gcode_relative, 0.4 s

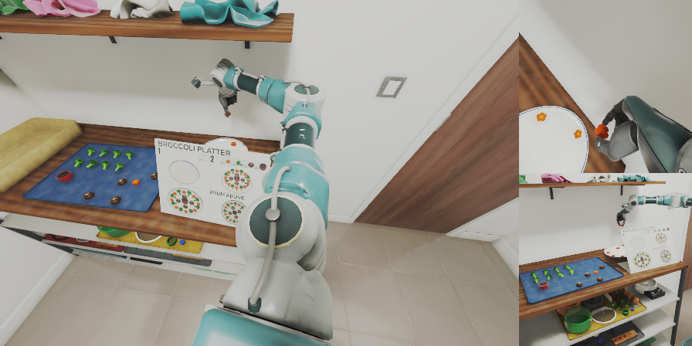R 397 -767 231, 0 -1 -100, 40 -92 1, 13, tips 15 27 124, 15 66 125, 7 44 64, -10 43 57, -22 41 52. Base. Head -76 48. Camera 71 -85 640, 16 -65 -75, -97 -24 0

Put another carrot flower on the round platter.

G91 G1 X-50.4 Y9.4 Z-5.0 A0.2 B0.0 C0.0 S0.0
M100 (thumb) 0.9 0.2 0.0
M100 (index) 0.4 -0.2 0.0
M100 (middle) 0.0 -0.1 0.4
M100 (little) 0.0 0.0 1.0
